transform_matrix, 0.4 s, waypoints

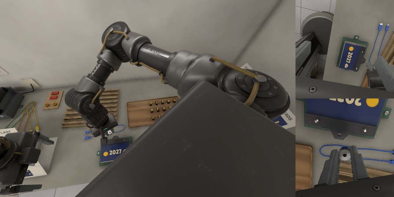R 387 -54 117, 0 -1 -100, 21 98 -1, 19. L 356 148 319, 0 0 -100, 81 -59 0, 110. Base. Head -44 56. Camera 102 -49 735, 40 -39 -83, -69 -72 0
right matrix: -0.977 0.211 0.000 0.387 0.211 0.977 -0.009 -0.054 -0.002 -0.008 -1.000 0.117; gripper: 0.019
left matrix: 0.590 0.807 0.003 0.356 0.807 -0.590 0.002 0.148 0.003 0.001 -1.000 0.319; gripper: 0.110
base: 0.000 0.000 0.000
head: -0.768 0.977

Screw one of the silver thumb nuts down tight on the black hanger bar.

right matrix: -0.997 0.071 0.001 0.394 0.071 0.997 -0.002 -0.008 -0.001 -0.002 -1.000 0.087; gripper: 0.009
left matrix: 0.590 0.807 0.003 0.356 0.807 -0.590 0.002 0.149 0.003 0.001 -1.000 0.318
